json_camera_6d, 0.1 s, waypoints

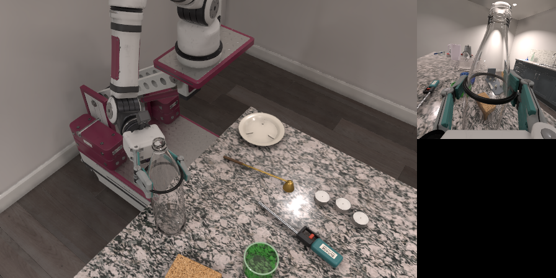R -87 85 800, 50 64 -59, -86 27 -44, 74. Camera 1752, 0 -68 -74
{"arm": {"position": [-0.087, 0.085, 0.800], "rotation": [0.122, -0.720, -0.683, -0.859, 0.268, -0.435], "gripper": 0.074}}

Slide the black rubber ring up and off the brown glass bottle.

{"arm": {"position": [-0.086, 0.085, 0.801], "rotation": [0.080, -0.701, -0.709, -0.860, 0.311, -0.404], "gripper": 0.065}}
